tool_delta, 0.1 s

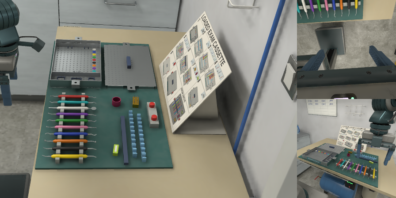R -313 709 921, 0 100 0, 13 0 -99, 110. Base. Camera 949, 6 61 79, 99 -10 0

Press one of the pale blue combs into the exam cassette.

R500500500500500500500 B514500495
